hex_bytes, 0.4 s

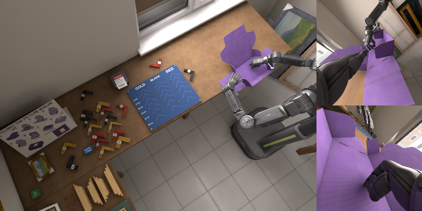R 770 1673 903, -22 98 0, -98 -22 5, 0, tips 18 37 68, 16 30 99, 5 37 63, -8 34 56, -19 33 50. L 579 1613 725, 15 97 20, -58 25 -78, 24, tips 46 -88 62, 22 -120 82, 3 -129 85, -15 -122 82, -33 -103 71. Base. Camera 2444, -1 95 32, 100 1 0

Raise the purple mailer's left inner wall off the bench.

8047FE7FC800800800FFF8008008008018177FC800800800800800800800800800B1EB3D8D28D16EC4A1B3B7F97F37FC800800800800800800800800800800800800800800800
